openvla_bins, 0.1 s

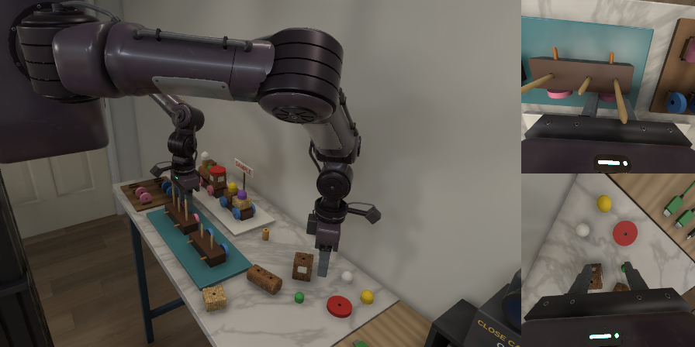R 143 201 791, -4 90 43, -21 41 -89, 57. L -233 103 1084, -4 90 43, -57 -37 73, 30. Base. Camera 604, 4 -90 -43

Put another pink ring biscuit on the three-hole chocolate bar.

128 128 128 128 128 128 133 128 128 128 128 128 128 116 128 128 128
